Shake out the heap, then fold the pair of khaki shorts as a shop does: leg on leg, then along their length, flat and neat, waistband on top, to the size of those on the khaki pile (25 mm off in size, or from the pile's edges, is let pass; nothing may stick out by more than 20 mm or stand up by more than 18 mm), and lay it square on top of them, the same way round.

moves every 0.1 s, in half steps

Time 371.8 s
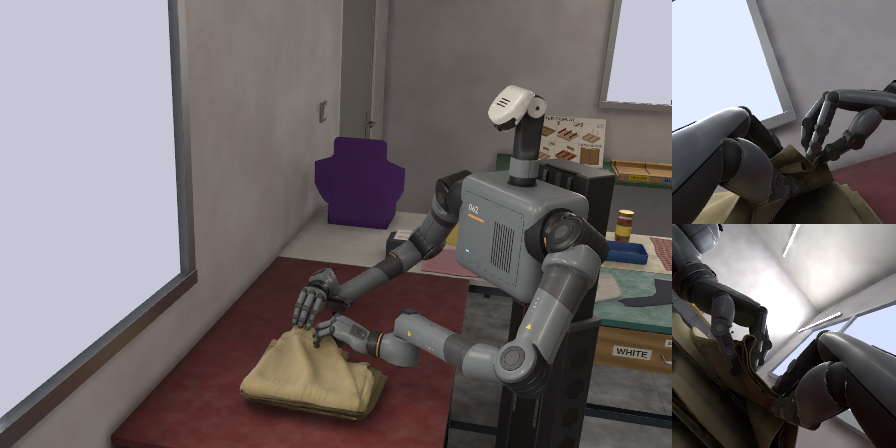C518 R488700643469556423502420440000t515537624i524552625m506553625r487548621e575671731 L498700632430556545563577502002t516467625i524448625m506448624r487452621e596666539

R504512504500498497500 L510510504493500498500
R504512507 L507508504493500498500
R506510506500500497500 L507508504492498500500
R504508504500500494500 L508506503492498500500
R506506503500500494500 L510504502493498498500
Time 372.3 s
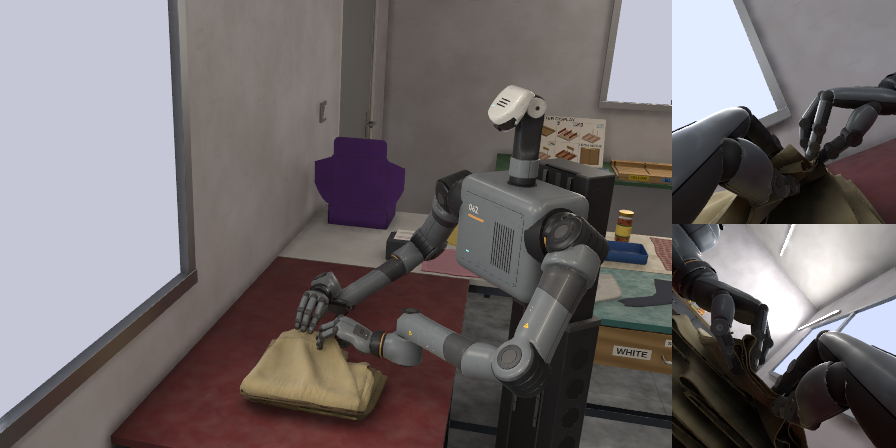C518 R490703645471556423499419441000t515537624i524552625m506553625r487548621e576671731 L500702634430559541563577497002t516467625i524448625m506448624r487452621e595666540

R506506503500500494500 L510504502493498498500
R506508503500498492500 L510504502492500500500
R507508504500498492500 L510502502492500500500
R506506503499500493500 L508502500493498498500
L506502500496498499500
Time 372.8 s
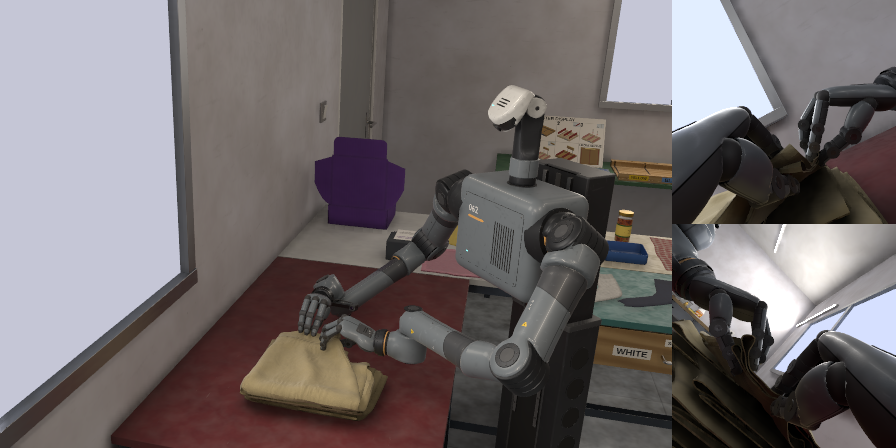C518 R492705646474557422494418443000t515537624i524552625m506553625r487548621e578671731 L502703635430562536564577491002t516467625i524448625m506448624r487452621e594665539

R500500500
R499500501501498499500
L501500496
hold
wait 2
L503500500
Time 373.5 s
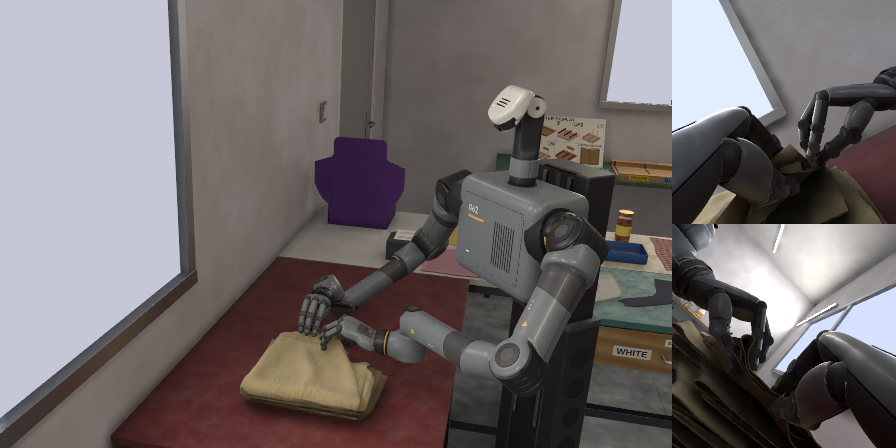C518 R492705646475557422493418443000t515537624i524552625m506553625r487548621e577671731 L502704635430562535564577491002t516467625i524448625m506448624r487452621e594665539

R500498500 L503500503
L503500506
R500498503 L504500507
L504500507
L503500506
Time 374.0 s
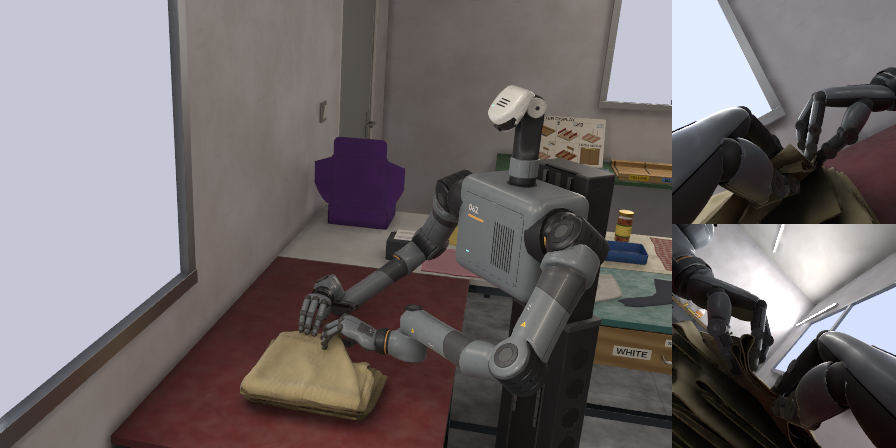C518 R492705646475557422493418443000t515537624i524552625m506553625r487548621e578671731 L502704636430562535564577491002t516467625i524448625m506448624r487452621e593665540

R500498500 L503502506
L503502506
hold
L501498501
hold
